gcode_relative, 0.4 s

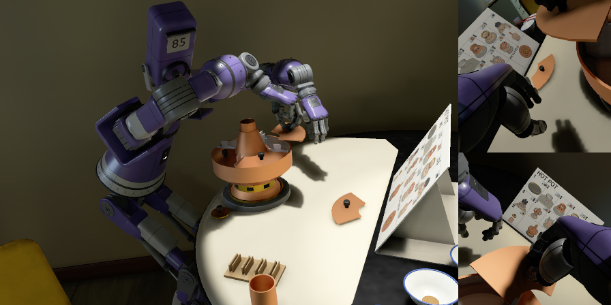R 517 21 256, 5 3 -100, 99 13 5, 12, tips 15 34 124, 23 60 125, 6 61 125, -10 43 56. L 558 156 156, 0 0 -100, -70 71 0, 29, tips 15 -25 124, 24 -68 125, 6 -69 125, -10 -40 66. Base. Camera 931 -1116 712, -45 80 -40, 89 43 -14

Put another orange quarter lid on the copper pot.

T1 G91 G1 X-45.6 Y43.9 Z-31.9 A0.5 B-0.4 C6.2 S0.4
